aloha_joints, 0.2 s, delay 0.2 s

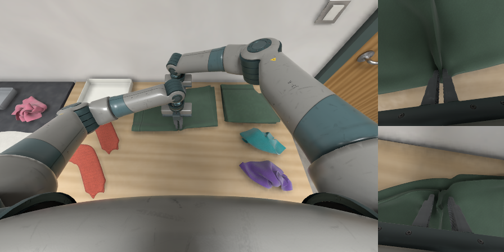R joints 80 -1 -114 59 81 -59 68, 720 52 828, 21 0 -98, 0 -100 0, 35. L joints 52 22 -76 101 55 -94 73, 521 53 818, 0 0 -100, -1 -100 0, 9. Torso joints 802. Base. Head 0 60. Camera 123 1 1510, 50 0 -87, 0 -100 0
[0.908, 0.382, -1.331, 1.770, 0.964, -1.644, 1.282, 0.07, 1.390, -0.022, -1.991, 1.028, 1.407, -1.032, 1.180, 0.27, 0.802, 0.000, 0.000, 0.000, 0.001, 1.045]

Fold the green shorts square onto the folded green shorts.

[0.905, 0.382, -1.333, 1.766, 0.960, -1.640, 1.281, 0.04, 1.380, -0.054, -1.964, 0.917, 1.442, -1.047, 1.095, 0.30, 0.802, 0.000, 0.000, 0.000, 0.001, 1.045]
